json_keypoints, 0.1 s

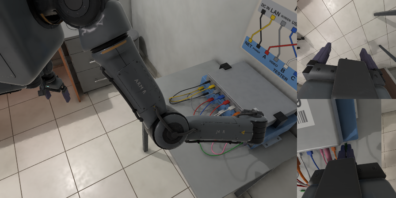R 145 -768 833, 19 -26 -95, -80 -60 0, 8. L 220 120 820, 0 0 -100, 0 -100 0, 94. Base. Camera -342 -443 1604, 63 12 -77, 19 -98 1
{"right": {"points": [121.4, -736.7, 946.6, 155.7, -759.8, 833.1, 133.7, -776.3, 833.2]}, "left": {"points": [219.9, 120.4, 940.4, 219.9, 63.4, 820.4, 219.9, 177.4, 820.4]}, "base": [0.0, 0.0, 0.000]}

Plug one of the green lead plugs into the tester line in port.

{"right": {"points": [129.3, -746.3, 950.6, 162.0, -774.0, 838.1, 146.0, -786.0, 838.1]}, "left": {"points": [220.2, 119.6, 940.4, 220.2, 62.6, 820.4, 220.3, 176.6, 820.3]}, "base": [-0.1, 0.1, 0.000]}
